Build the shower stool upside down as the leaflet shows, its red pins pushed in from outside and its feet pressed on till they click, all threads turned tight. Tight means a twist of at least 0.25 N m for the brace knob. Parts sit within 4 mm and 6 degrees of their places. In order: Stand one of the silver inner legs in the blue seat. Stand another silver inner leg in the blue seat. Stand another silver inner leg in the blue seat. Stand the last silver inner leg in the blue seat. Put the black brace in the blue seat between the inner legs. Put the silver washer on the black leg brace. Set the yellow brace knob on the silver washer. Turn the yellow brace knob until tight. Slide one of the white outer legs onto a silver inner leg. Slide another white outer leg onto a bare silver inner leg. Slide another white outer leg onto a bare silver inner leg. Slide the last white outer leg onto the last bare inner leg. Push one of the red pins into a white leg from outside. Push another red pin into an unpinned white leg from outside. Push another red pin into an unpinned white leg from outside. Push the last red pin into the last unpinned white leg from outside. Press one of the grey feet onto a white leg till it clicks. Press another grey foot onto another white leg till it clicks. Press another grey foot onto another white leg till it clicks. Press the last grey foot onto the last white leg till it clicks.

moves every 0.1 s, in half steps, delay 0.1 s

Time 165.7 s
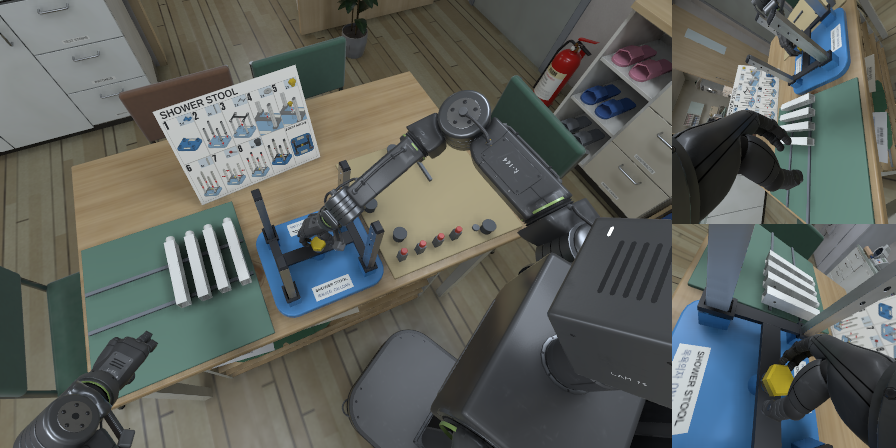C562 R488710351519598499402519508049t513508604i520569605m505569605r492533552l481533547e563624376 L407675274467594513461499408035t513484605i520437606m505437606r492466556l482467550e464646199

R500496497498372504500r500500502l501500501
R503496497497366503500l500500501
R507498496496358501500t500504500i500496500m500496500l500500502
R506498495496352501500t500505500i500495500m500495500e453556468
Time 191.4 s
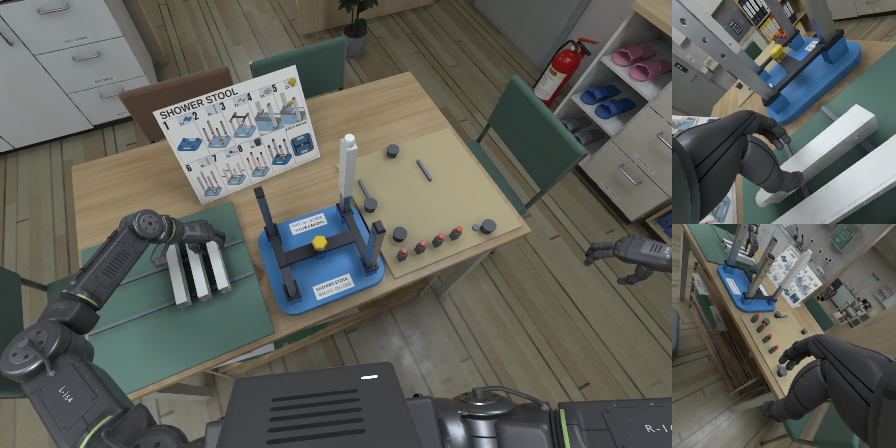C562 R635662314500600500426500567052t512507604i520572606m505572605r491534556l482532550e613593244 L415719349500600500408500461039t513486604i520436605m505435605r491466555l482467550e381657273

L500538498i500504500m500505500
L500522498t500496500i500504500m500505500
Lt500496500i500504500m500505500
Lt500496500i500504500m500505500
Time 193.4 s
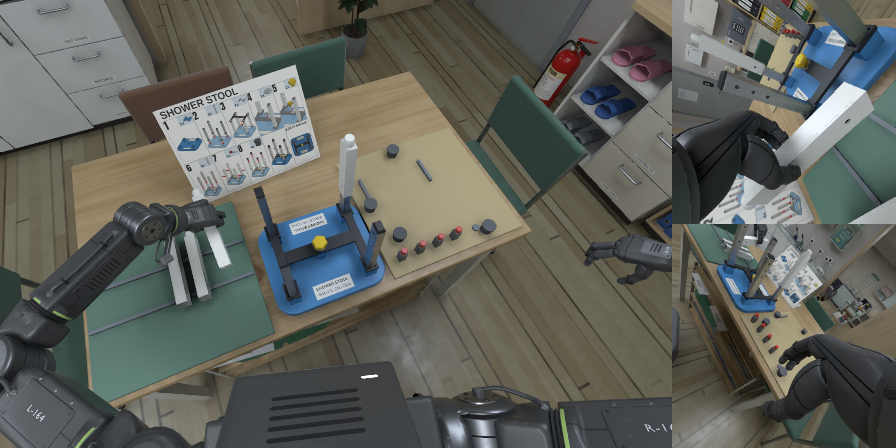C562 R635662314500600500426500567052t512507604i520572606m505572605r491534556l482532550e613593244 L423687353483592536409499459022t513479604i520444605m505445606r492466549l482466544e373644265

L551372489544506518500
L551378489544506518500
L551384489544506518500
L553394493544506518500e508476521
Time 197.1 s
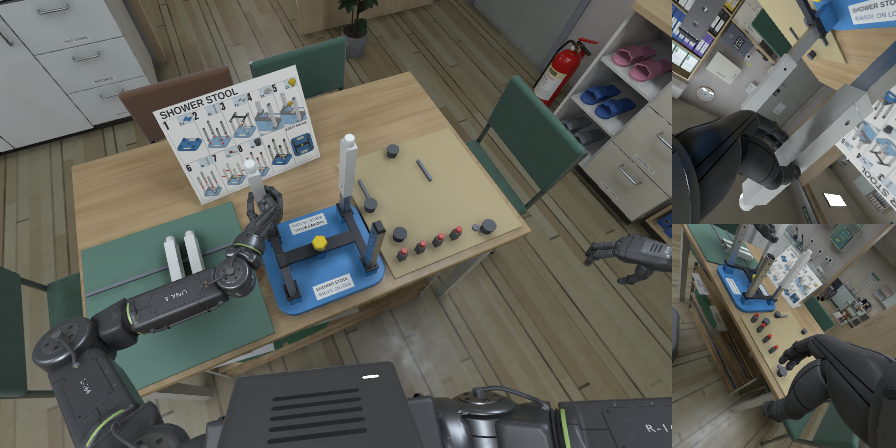C562 R635662314500600500426500567052t512507604i520572606m505572605r491534556l482532550e613593244 L457667360464494593407497464022t513479604i520444605m505445606r492464547l482465543e386664275

hold
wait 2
L498496498t500490498i499505499m500506498
Lt500499500i500501500m500501500
Lt500501500i500499500m500499500
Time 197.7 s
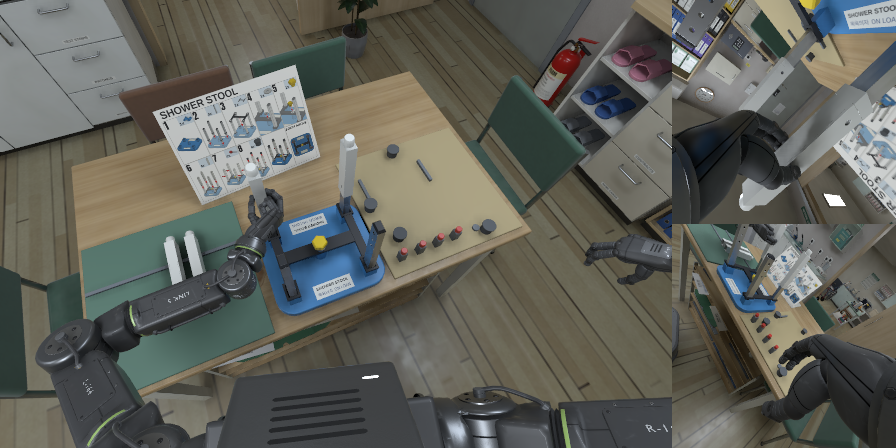C562 R635662314500600500426500567052t512507604i520572606m505572605r491534556l482532550e613593244 L457668360464494593407497464022t513479604i520444605m505445606r492464547l482465543e386664274

L498496498t500501500i500498500m500498500
Lt500501500i500498500m500498500
L498494496t500502500i500497500m500497500
L501482488t499508499i500492500m500491499r500500502l500501502
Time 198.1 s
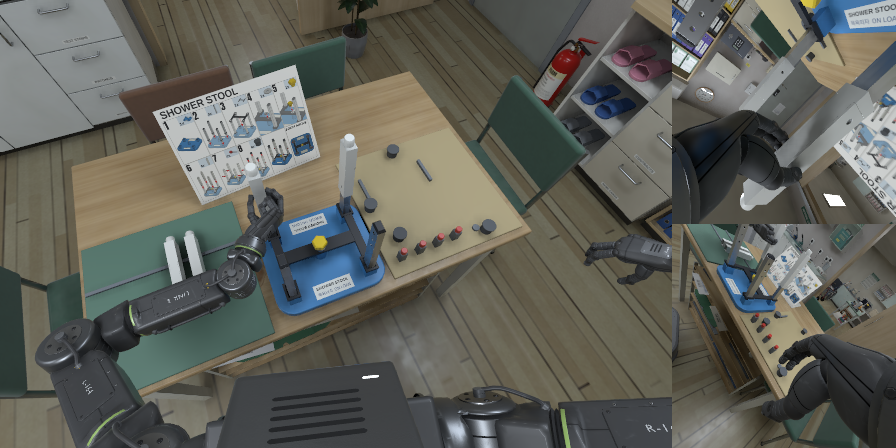C562 R635662314500600500426500567052t512507604i520572606m505572605r491534556l482532550e613593244 L457668360464494593407497464027t513481605i520442605m505442606r492464547l482465543e386664275

L506464477t499507500r500501503l500501503e493480505
L512442463r500502506l500502504e491470509
L513430453498500498500t500499500i501500500m500499500r500501505l500501502
L503446448489494493500i500501500m500501500r500500503l501501503
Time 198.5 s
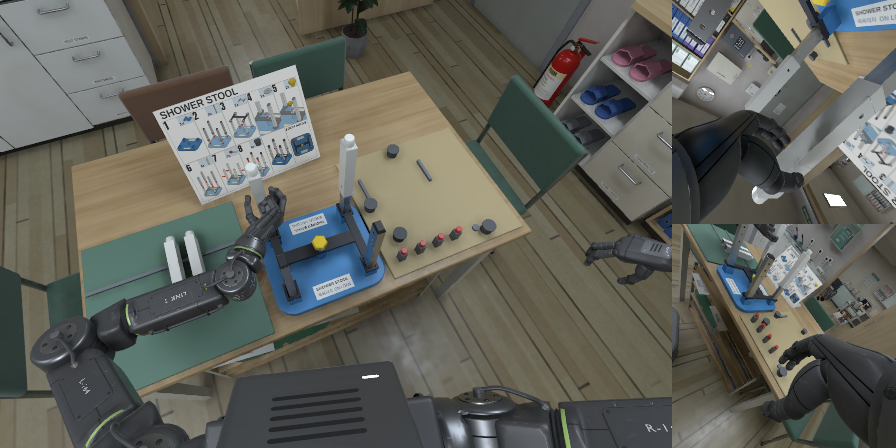C562 R635662314500600500426500567052t512507604i520572606m505572605r491534556l482532550e614593244 L458661356464494593407497464042t512488604i520434605m505434605r492466551l481467547e384660276

L491474447475486488500r500500502
L480508456466480483500r500500502
L473532467462478482500l500500502
L468546479460480480500
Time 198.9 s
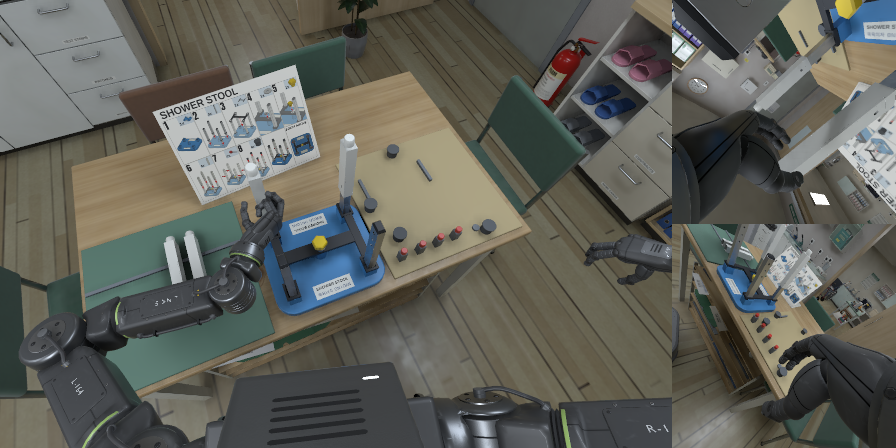C562 R635662314500600500426500567052t512507604i520572606m505572605r491534556l482532550e614593244 L457658348457510590410498457039t513486604i520435605m505435605r492466555l482467549e384658276

L465552487460480480500r500500501l500500501
L463554490458482480500
L463554492458484482500
L460552496456486482500
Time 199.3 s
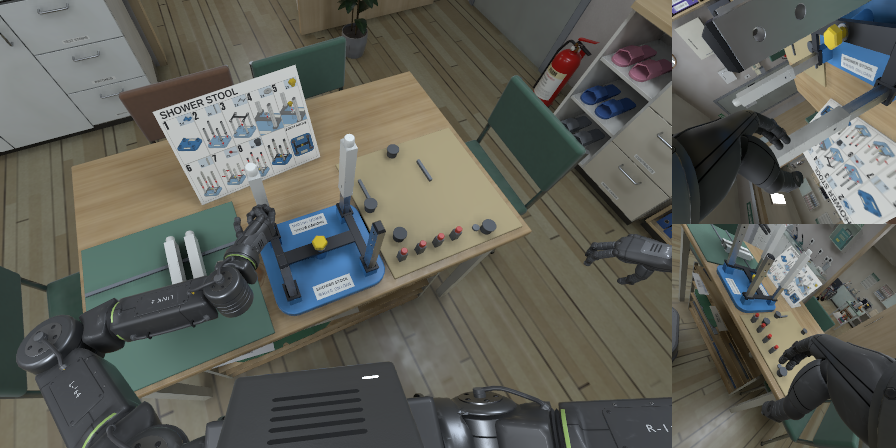C562 R635662314500600500426500567052t512507604i520572606m505572605r491534556l482532550e614593244 L451668345450536579415497448039t513486604i520435605m505435605r492466556l482467550e382658274

L460550500456488480500
L457548504456490480500
L455548508456492480500
L451546509456498480500
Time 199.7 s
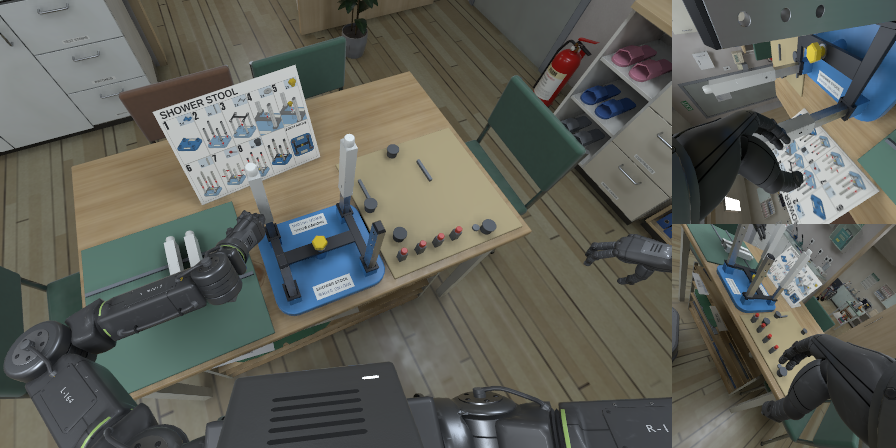C562 R635662314500600500426500567052t512507604i520572606m505572605r491534556l482532550e614593244 L445677345450558565418492444039t513486604i520435605m505435605r492466556l482467550e380656272

L446546513456502480500
L436544514458506478500
L426548513460510476500
L409554509465514472500
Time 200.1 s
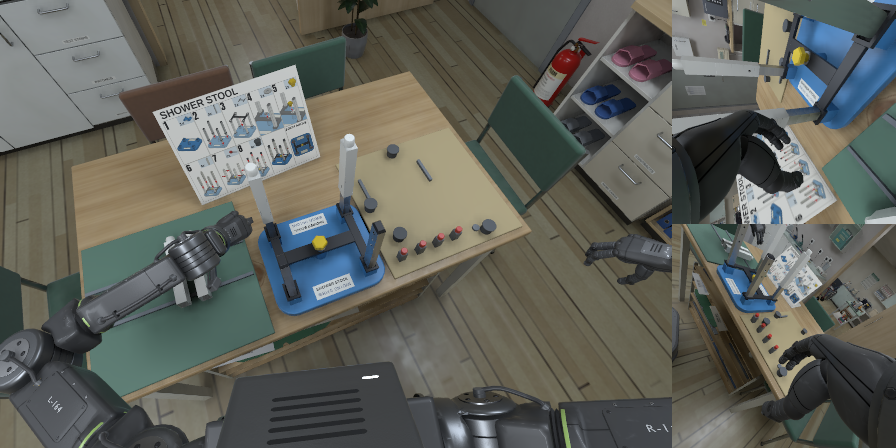C562 R635662314500600500426500567052t512507604i520572606m505572605r491534556l482532550e614593244 L435687347460580544416487447039t513486604i520435605m505435605r492466556l482467550e376652267

L395562504470518473500
L386570495480518474500
L387576487488514477500
L397576480496510482500
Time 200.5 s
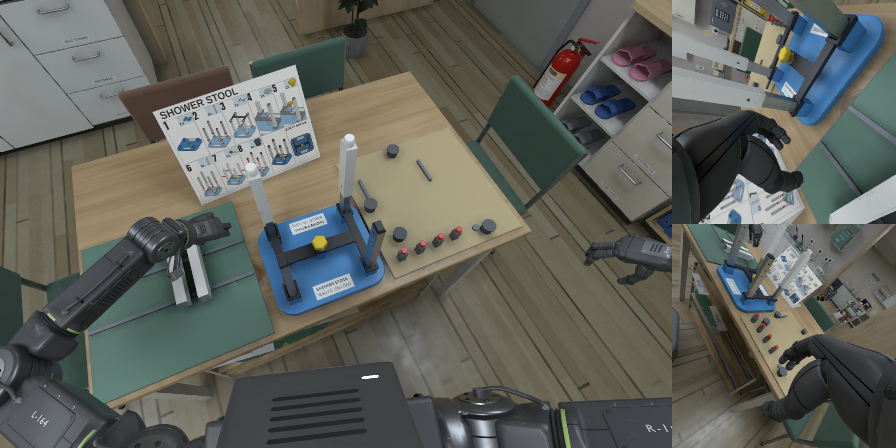C562 R635662314500600500426500567052t512507604i520572606m505572605r491534556l482532550e614593244 L418698348477592533409493458039t513486604i520435605m505435605r492466556l482467550e372650258

L414574479497506488500
L439560482499502492500e496504483
L461544486
L481526492
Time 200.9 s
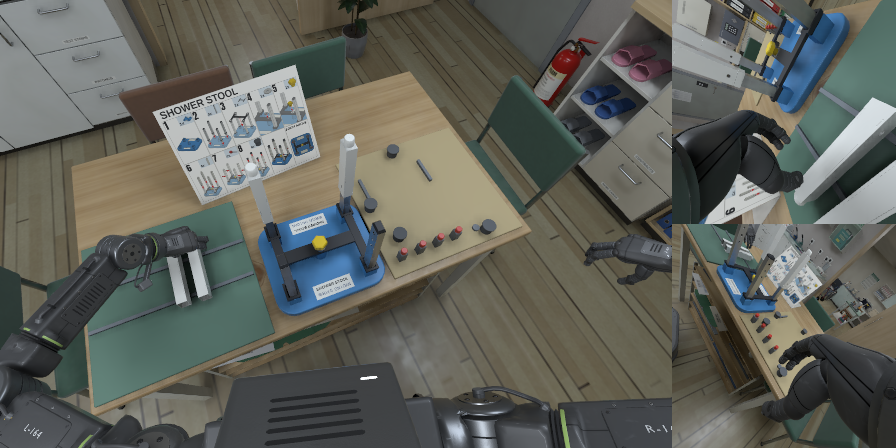C562 R635662314500600500426500567052t512507604i520572606m505572605r491534556l482532550e614593244 L404711345486594532408499461039t513486604i520435605m505435605r492466556l482467550e371651254

L490514495
hold
hold
hold
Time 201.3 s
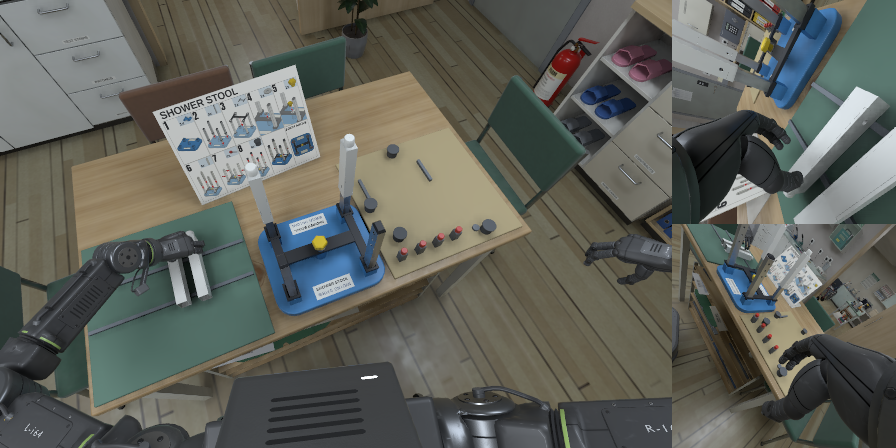C562 R635662314500600500426500567052t512507604i520572606m505572605r491534556l482532550e613593244 L402713344486594532408499461039t513486604i520435605m505435605r492466556l482467550e371651254

L502514496
L502532496500502498500
L504552496
L502558498t500498500i500502500m500502500
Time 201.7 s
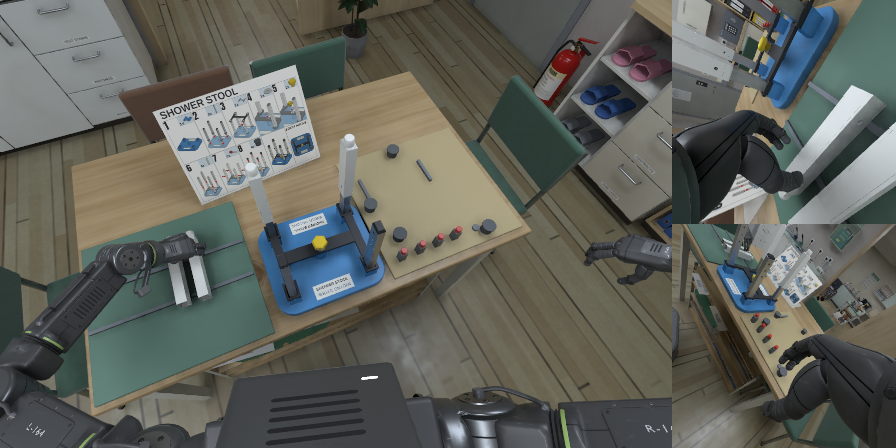C562 R635662314500600500426500567052t512507604i520572606m505572605r491534556l482532550e613593244 L403718344487594532408500462039t513486604i520435605m505435605r492466556l482467550e372653254

L502552496t500496500i500505500m500504500
L500538496t500496500m500504500
L500522498t500496500i500504500m500504500
Lt500497500i500504500m500504500
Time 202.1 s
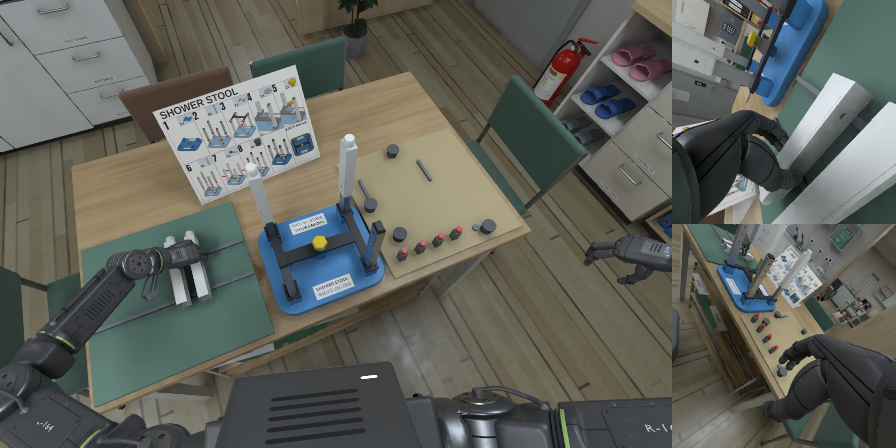C562 R635662314500600500426500567052t512507604i520572606m505572605r491534556l482532550e613593244 L403725344487594532407500462030t513482604i520440605m505439605r492466556l482467550e373657255

Lt500497500i500504500m500504500
Lt500497500i500504500m500504500
Lt500501500i500502500m500504500
Lt500501500i500501500m500500501
